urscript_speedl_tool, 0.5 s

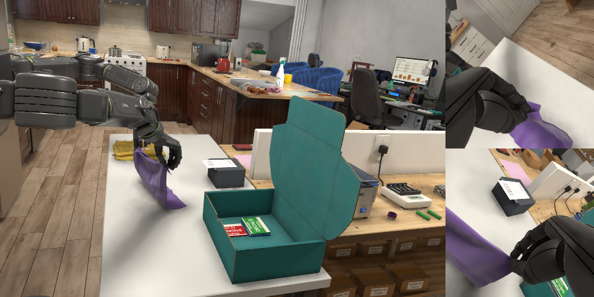R -133 372 926, 4 100 4, 71 -6 70, 0, tips 14 38 102, 18 51 105, 3 47 104, -10 44 102, -23 46 92. L -254 371 1092, 0 100 0, -11 0 99, 0, tips 11 -42 101, 18 -47 106, 4 -44 104, -11 -40 102, -23 -42 92. Base. Camera 1302, 3 31 95, 100 -9 0

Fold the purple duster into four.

speedl(in_tool([0.010, -0.075, 0.062, 0.00, 0.00, 0.00]), a=5) # right
rq_move(255) # right
set_thumb([0.000, 0.000, 0.000]) # right
set_index([0.000, 0.000, 0.000]) # right
set_middle([0.000, 0.000, 0.000]) # right
set_ring([0.000, 0.000, 0.000]) # right
set_little([0.000, 0.000, 0.000]) # right
speedl(in_tool([0.062, -0.034, 0.066, 0.00, 0.00, 0.00]), a=5) # left
rq_move(255) # left
set_thumb([0.000, 0.000, 0.000]) # left
set_index([0.000, 0.000, 0.000]) # left
set_middle([0.000, 0.000, 0.000]) # left
set_ring([0.000, 0.004, 0.000]) # left
set_little([0.000, 0.002, 0.000]) # left
set_base([0.000, 0.000, 0.000])
